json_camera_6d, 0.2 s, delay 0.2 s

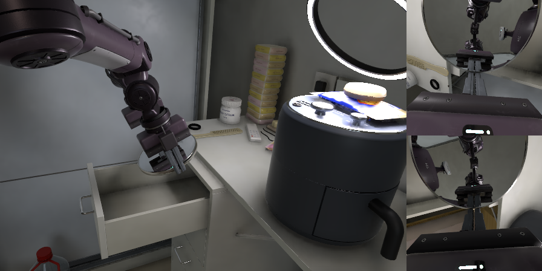R -60 78 688, 33 82 46, 85 -47 23, 3. L -143 3 847, 26 76 60, -85 48 -23, 3. Camera 541, 6 -91 -40
{"right": {"position": [-0.060, 0.078, 0.688], "rotation": [-0.406, -0.319, 0.856, 0.852, -0.471, 0.229], "gripper": 0.003}, "left": {"position": [-0.143, 0.003, 0.847], "rotation": [0.456, 0.449, -0.768, -0.850, 0.475, -0.227], "gripper": 0.003}}

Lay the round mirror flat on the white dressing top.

{"right": {"position": [0.023, 0.039, 0.699], "rotation": [-0.418, -0.364, 0.832, 0.783, -0.609, 0.127], "gripper": 0.000}, "left": {"position": [-0.061, -0.036, 0.858], "rotation": [0.444, 0.404, -0.800, -0.783, 0.609, -0.127], "gripper": 0.000}}
